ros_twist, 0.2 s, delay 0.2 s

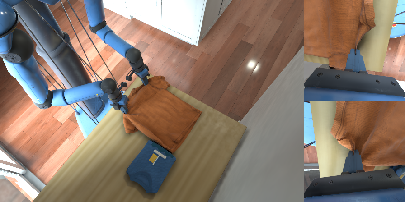R 327 -67 37, 26 -2 -97, 93 28 24, 3. L 336 147 39, 25 -2 -97, -91 34 -24, 3. Base. Camera 756 -416 1135, -26 38 -89, 87 49 -5

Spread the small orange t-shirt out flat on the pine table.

right_twist: {linear: {x: 0.007, y: 0.008, z: -0.014}, angular: {x: -0.06, y: 0.03, z: 0.09}}
right_gripper: {position: 0.000}
left_twist: {linear: {x: -0.014, y: 0.009, z: -0.017}, angular: {x: -0.01, y: 0.00, z: 0.11}}
left_gripper: {position: 0.000}
cmd_vel: {linear: {x: 0.000, y: 0.000}, angular: {z: 0.00}}
